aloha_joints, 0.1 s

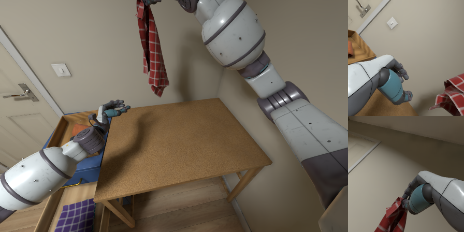R joints 90 32 -41 104 30 -50 37, 845 -43 1515, 77 35 -53, 48 22 85, 0, tips 23 52 151, 29 71 154, 6 70 154. L joints 50 50 -51 113 -15 -35 160, 776 137 1082, 59 -80 -11, -80 -60 4, 39, tips 21 -29 153, 30 -88 154, 6 -88 155. Torso joints 524. Base. Head -12 41. Camera 165 -16 1507, 74 -15 -66, -20 -98 0
[0.875, 0.876, -0.885, 1.975, -0.260, -0.613, 2.798, 0.33, 0.021, -0.029, 0.153, 0.030, -0.088, 0.154, 0.006, -0.088, 0.155, 1.573, 0.565, -0.718, 1.816, 0.523, -0.880, 0.653, 0.00, 0.023, 0.052, 0.151, 0.029, 0.071, 0.154, 0.006, 0.070, 0.154, 0.524, 0.000, 0.000, 0.000, -0.201, 0.721]

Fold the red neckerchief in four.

[0.773, 0.760, -0.748, 1.899, -0.351, -0.458, 2.820, 0.34, 0.021, -0.028, 0.153, 0.030, -0.088, 0.154, 0.006, -0.088, 0.155, 1.586, 0.565, -0.718, 1.802, 0.565, -0.849, 0.633, 0.00, 0.024, 0.069, 0.144, 0.029, 0.056, 0.148, 0.007, 0.064, 0.150, 0.524, 0.000, 0.000, 0.000, -0.200, 0.721]
